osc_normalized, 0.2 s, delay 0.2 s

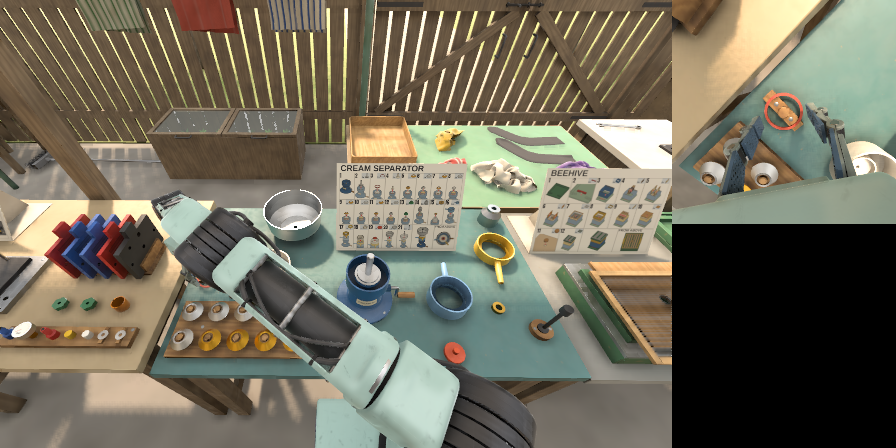R 483 540 45, 5 8 -100, 88 -47 0, 76. Base. Camera 0 136 766, 69 0 -73, 0 -100 0

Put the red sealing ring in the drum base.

[0.000, 0.000, 0.000, 0.000, 0.000, 0.000, -0.11, 0.000, 0.000, 0.000]
